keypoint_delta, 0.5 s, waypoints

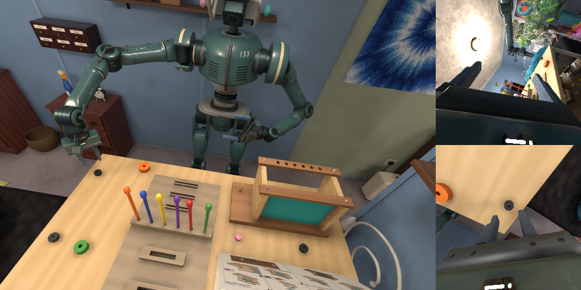R -444 626 526, 0 100 0, -80 0 -61, 42. L 104 534 680, -95 -26 -15, -26 96 -3, 110. Base. Camera 719, 6 69 72, 100 -9 0

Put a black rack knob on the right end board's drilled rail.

R501528501508500495488499504 L500500500 B500500500
